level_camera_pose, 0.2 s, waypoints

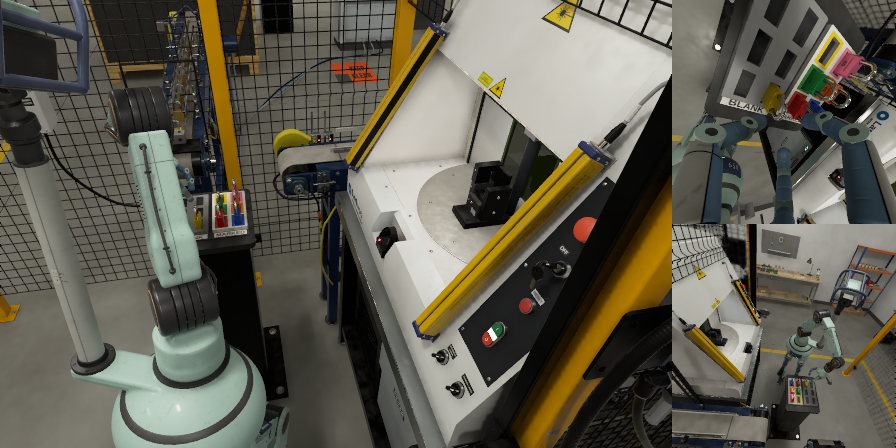R -431 791 1066, 41 91 9, 89 -42 19, 47, tips 0 -31 147, 28 16 147, -27 16 147. Base. Camera 929, 1 64 77, 100 -2 0
R392698517541591509589458519047t500500500i500500500m500500500 B500500500

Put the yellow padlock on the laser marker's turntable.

R396704517541591509589458519018t500516500i485492500m514492500
